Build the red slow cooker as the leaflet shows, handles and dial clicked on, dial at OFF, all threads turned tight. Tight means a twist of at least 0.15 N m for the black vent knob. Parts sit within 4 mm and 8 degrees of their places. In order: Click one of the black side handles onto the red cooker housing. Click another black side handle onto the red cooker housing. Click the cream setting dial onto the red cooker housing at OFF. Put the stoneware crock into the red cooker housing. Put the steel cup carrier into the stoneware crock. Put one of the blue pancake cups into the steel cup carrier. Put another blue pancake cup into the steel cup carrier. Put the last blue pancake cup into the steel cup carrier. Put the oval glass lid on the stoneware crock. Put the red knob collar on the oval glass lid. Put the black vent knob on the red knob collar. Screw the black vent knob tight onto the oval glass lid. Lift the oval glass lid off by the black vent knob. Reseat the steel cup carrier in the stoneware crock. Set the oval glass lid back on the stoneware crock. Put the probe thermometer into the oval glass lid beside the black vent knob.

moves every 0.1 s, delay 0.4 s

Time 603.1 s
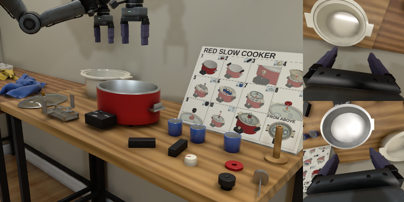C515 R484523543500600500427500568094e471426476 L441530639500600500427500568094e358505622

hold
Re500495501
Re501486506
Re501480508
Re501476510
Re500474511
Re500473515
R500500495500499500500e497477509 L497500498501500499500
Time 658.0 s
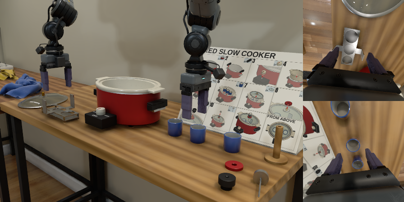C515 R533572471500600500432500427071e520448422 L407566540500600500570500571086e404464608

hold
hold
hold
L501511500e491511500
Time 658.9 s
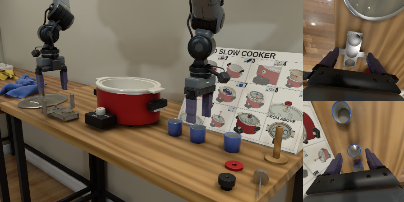C515 R536574469500600500432500427071e519449421 L404570539500600500571500571086e398471608

L500521500e490512496
R500500500 L501514500e491510497
L500507500
hold
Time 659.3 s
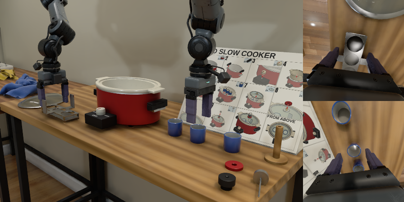C515 R536574469500600500432500427071e519449421 L404583539500600500571500570086e390481607

L500500500
L500500500500500500464
hold
L500500500
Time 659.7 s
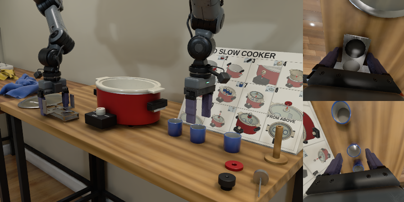C515 R535574469500600500432500427071e519449421 L404590539500600500571500570086e387486605

hold
hold
hold
hold
hold
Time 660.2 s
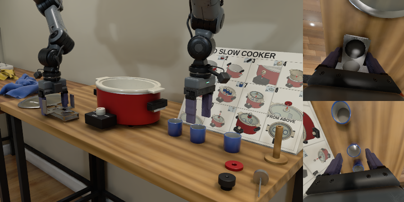C515 R536574469500600500432500427071e519449421 L404590539500600500571500570072e387485605

L500484500
L500465500500499500500
L501450500e510481508
L501441500e521472507
L504436499500500500500e540455504
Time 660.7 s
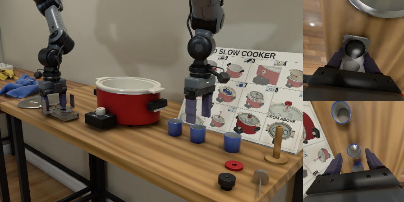C515 R536574469500600500432500427071e519449421 L404590539500600500571500570062e387485605

L509438499e555435498
L526453498500499501500e549437491
L546469496e535453487
L558481494e530461483
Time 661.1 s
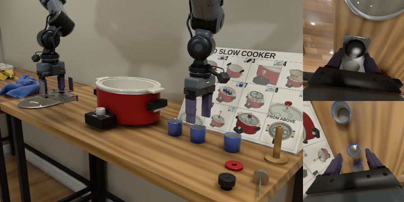C515 R535574469500600500432500427071e519449421 L404570539500600500570500571062e391477609

L563488493e526470481
L564491493500499499500
L565492493
L564492494
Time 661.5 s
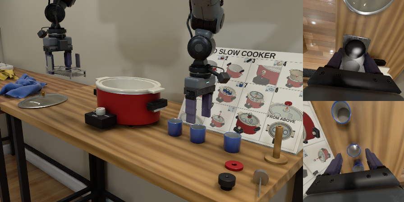C515 R536574469500600500432500427071e519449421 L416549538500600500570500572062e411453606

L563493494
L557506494
L548520495500499499500
L528529497
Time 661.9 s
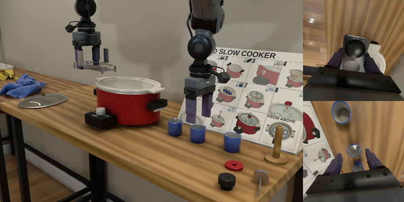C515 R536574469500600500432500427071e519449421 L444544535500600500569500572062e421444597

L509530500
L499523501
L499512500
L500504500
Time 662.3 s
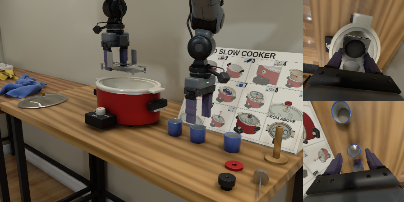C515 R536574469500600500432500427071e519449421 L469547533499600500569500573062e429446585

hold
L499500500
hold
hold
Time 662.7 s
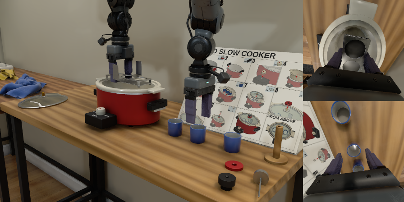C515 R535574469500600500432500427071e519449421 L471557533500600500568500573062e430452582

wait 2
R500509500 L500511500
R500519500 L500523500
R499523499 L499527500500500500500
R499521500 L500526500e498520493
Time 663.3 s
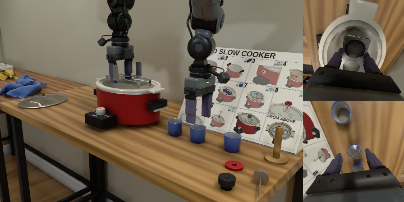C515 R535574469500600500432500427071e519449421 L471557533500600500568500573062e430452582

R500517500 L501525500e495525494
R500511500 L500524500
R500505500 L500524500
L500522500e497519492
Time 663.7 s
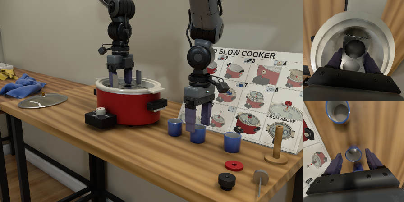C515 R535582469500600500432500427071e520453425 L471567533500600500568500573062e430457580

L500516500e495517496
R500500500 L500511500e496512497
L501505501e499505498
L500501500e500503499
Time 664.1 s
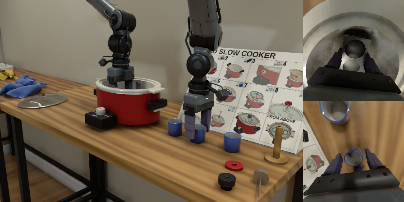C515 R535586469500600500432500427071e520456428 L471578533500600500568500573062e428467576

L500500500501500500500
hold
hold
R500500500500500500473 L500500500500500500510
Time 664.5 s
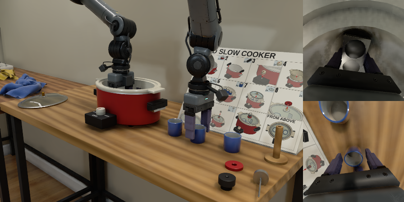C515 R535586469500600500432500427071e520456428 L471582533500600500568500573062e427472575

hold
hold
hold
hold
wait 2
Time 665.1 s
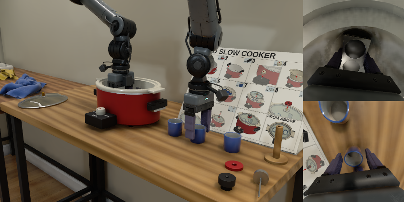C515 R535586469500600500432500427070e520456428 L471582533500600500568500573062e426472575

hold
R500485500 L500485500
R500468500 L500467500
R502453500 L500452501
R500445501 L497444502500500501468
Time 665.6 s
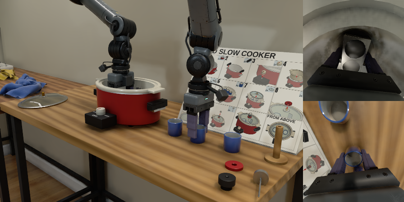C515 R535586469500600500432500427048e520456428 L471582533500600501568500573072e426472575

R496441505 L487444507e499464524
R490443511 L475450514e494458530
R477455522 L459470523e482470537
R467467533 L449490528e475476539
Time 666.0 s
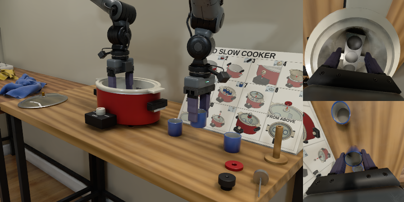C515 R535570469500600500432500427048e519449420 L471566533500600501568499573072e427466580

R460482540 L443503530e471486536
R458493543e517500538 L445508530e465495537
R457498543e518501546 L444510529e457507536
R457498544e516503551 L445510530
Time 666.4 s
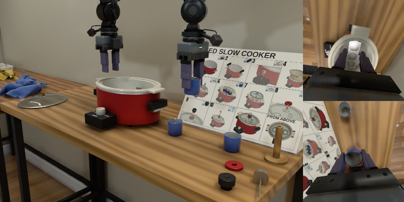C515 R528547476500600500432501427048e516442413 L458548540500600501568499573040e423451594

R456499543e512507556 L445511529
R457499543e509506558 L445510529
R457500544e504507562 L445510530
R458504542e498510562 L446510529499500500500e423510522
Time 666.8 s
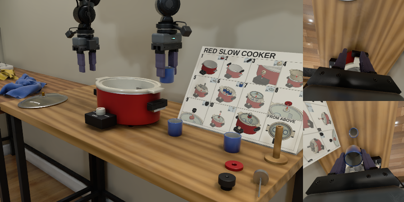C515 R510544495500600500432500427048e523442428 L433551553500600501568500573040e407448610

R461516538e493517557 L446510529e410514514
R467527532e489522548 L445513529e410507505
R480530520501500500500e490521530 L449519528e414505494
R492527509 L456525524e422509486
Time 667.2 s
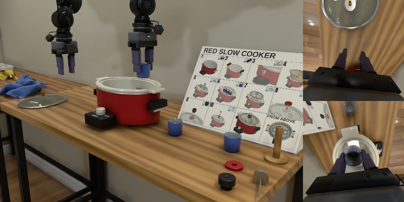C515 R490544514500600500432500427048e526445455 L408556567500600500569500573040e383449622

R498518502 L469528516e452508487
R500509500 L483526510e481508492
R502503500 L495518505e496506497
L499510501
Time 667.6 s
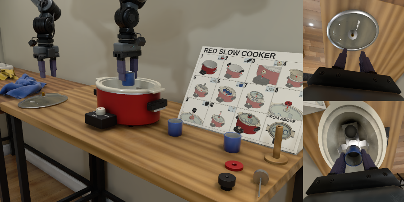C515 R478555526500600500432500427048e522453476 L385563579500600500568500573040e343454625

L500504501
L500501500
hold
hold
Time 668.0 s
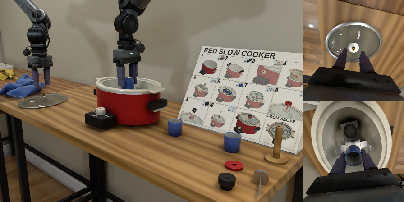C515 R478559526500600501432500427048e521457477 L378573582500600500568500573040e330457621

hold
R500513501
R500527501
R499530500
R500527500
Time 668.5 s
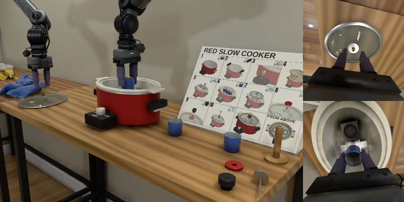C515 R478559526500600501432500427048e521456477 L378574583500600500568500573040e331457621

R500521500
R500515500
R501508500
hold
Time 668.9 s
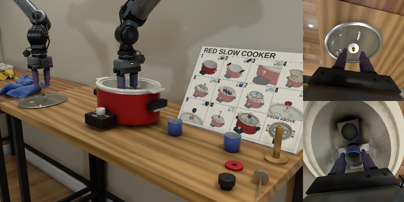C515 R478570527500600500432500427048e519462478 L378574582500600500568500573040e331457621

hold
R500500500
hold
hold
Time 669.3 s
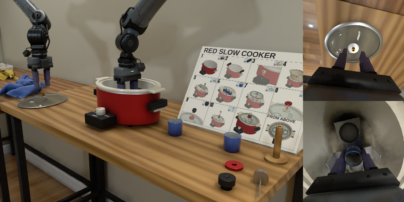C515 R478575527500600501432500427048e518466478 L378574583500600500568500573040e331457621

hold
R500500500500500500512
hold
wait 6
R500486500
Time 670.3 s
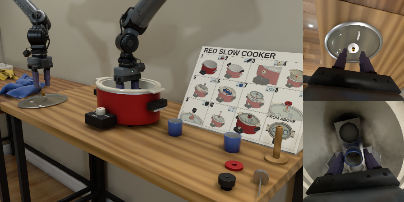C515 R478575527500600501432500427060e518466478 L378574583500600500568500573040e331457621

R501471499
R507459494
R513455486500500500512
R524463475e514470466
R533475465
R538487460
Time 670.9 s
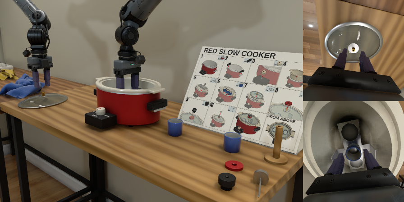C515 R478567526500600501432501427060e519463477 L378573583500600500568500573040e331457621

R539496458
R539499458
R540501458499500500500
R539509459e491493456
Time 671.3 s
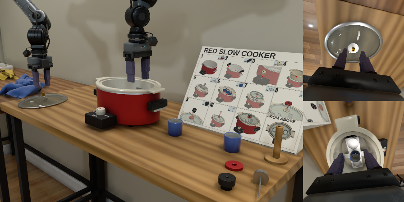C515 R490552514500600501432501427065e525451461 L378574583500600500568500573040e331457621

R536518462e491496466
R528531471
R518541481
R508538491
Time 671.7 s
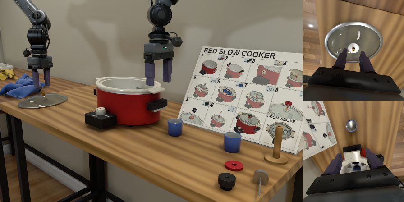C515 R508552495500600500432500427072e524446436 L378574582500600500568500573040e331457621

R503528497
R501517499
R499509500
hold
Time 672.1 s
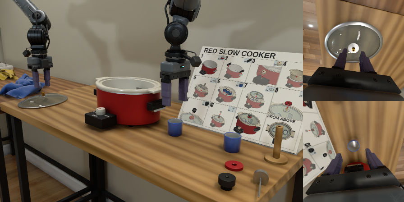C515 R519567484500600500432500427072e522448427 L378574582500600500568500573040e331457621

hold
hold
hold
hold
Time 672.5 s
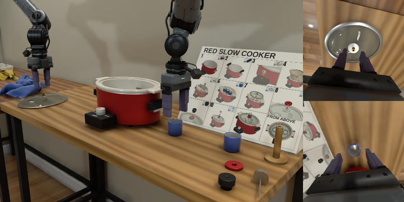C515 R519574484500600500432500427072e522452429 L378574583500600500568500573040e331457621

R500510500
R500519500
R499522500
R500521500
R500517500
R500512500
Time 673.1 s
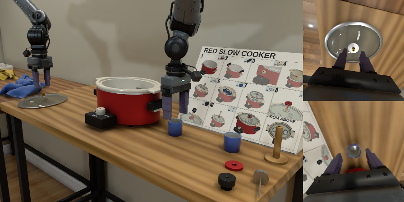C515 R519577483500600500432500427072e522453430 L378574582500600500568500573040e331457621

R500506500500499500500
R500501500
hold
R500500500500500500472
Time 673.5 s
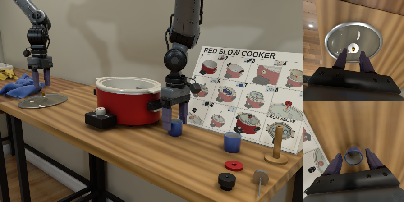C515 R519585483500600500432500427072e522458434 L378574583500600500568500573040e331457621

R500500500
hold
hold
hold
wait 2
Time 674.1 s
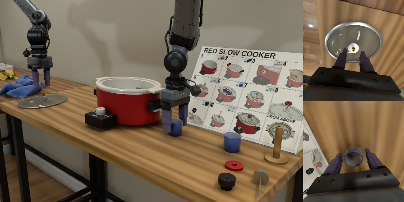C515 R519586483500600500432500426072e522459435 L378574583500600500568500573040e331457621

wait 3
R500485500e502489497
R500469500
R501455500
R500446500
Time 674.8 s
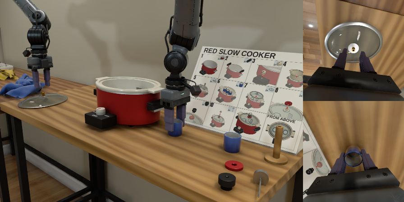C515 R519586483500600500432500426048e522459435 L378574583500600500568500573040e331457621

R500441500
R498442502
R489451511
R479463522e506489513
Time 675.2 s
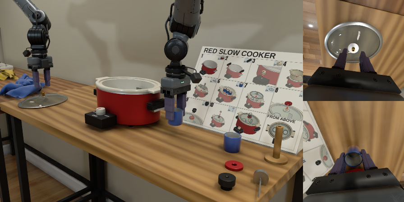C515 R519574483500600500432500426048e522452430 L378574583500600500568500573040e331457621

R468477534e512494534
R461488540e515498547
R458494543500501501500
R459494543
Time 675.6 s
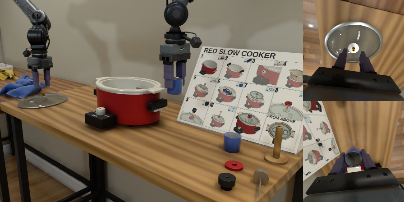C515 R517549485500600500432500426048e520443421 L378574582500600500568500573040e331457621

R459493543500500500500
R458493544e500496567
R458493543e493490570
R459494543e488492566
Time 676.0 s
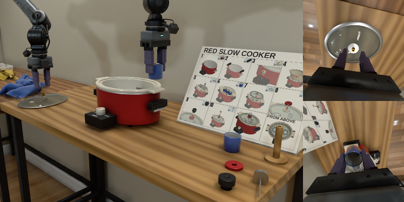C515 R501542502500600500432500427048e526442440 L378574582500600500568500573040e331458621

R459499542e482492564
R463506538e479498556
R478526524e484513535
R492544507e491534511
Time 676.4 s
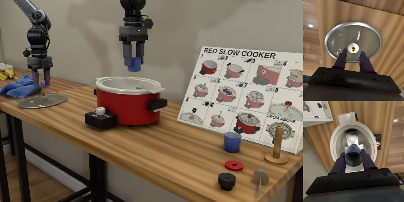C515 R482539521500600500432500427048e525441470 L378573583500600500568500573040e331457621

R499543499
R501532499
R501518500
R500509500
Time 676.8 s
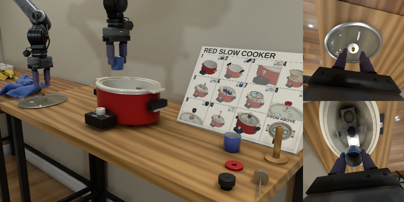C515 R467544537500600500432500427048e517442494 L378574583500600500568500573040e331457621

hold
hold
hold
hold
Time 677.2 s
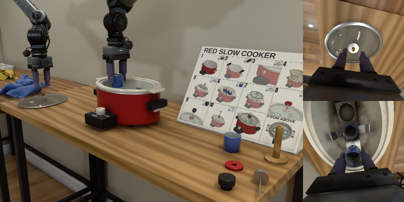C515 R467558537500600500432500427048e515453494 L378574583500600500568500573040e331457621

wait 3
R500514500
R500527500
R499530499
R501527500
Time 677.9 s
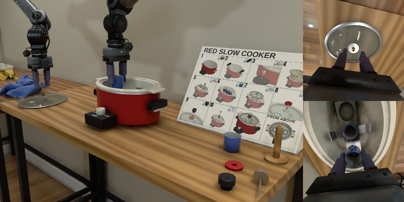C515 R467559537500600500432500427048e515454494 L378574583500600500568500573040e331457621

R500521500
R500515500
R500508500e499502501
Re500498501
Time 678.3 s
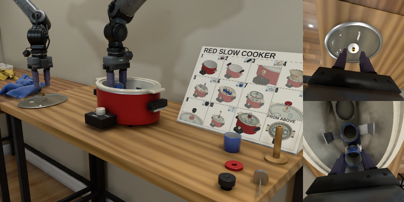C515 R467568537500600500432500427048e513460494 L378574583500600500568500573040e331457621

R500500500
hold
R500500500500500500512
hold
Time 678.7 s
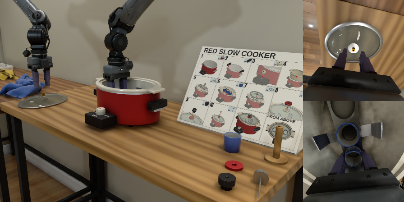C515 R467575537500600500432500427048e511464495 L378574582500600500568500573040e331457621

hold
hold
hold
hold
